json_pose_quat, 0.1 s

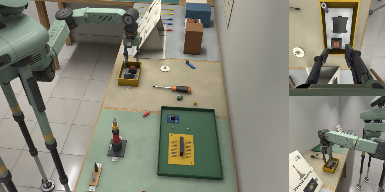R 690 -144 96, 0 0 -100, -56 83 0, 48. Base. Camera -290 -1069 1038, 56 48 -67, 65 -76 0
{"arm": {"position": [0.690, -0.144, 0.096], "rotation": [0.001, -0.292, 0.956, 0.000], "gripper": 0.048}, "base": [0.000, 0.000, 0.000]}

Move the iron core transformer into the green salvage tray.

{"arm": {"position": [0.689, -0.145, 0.091]}}
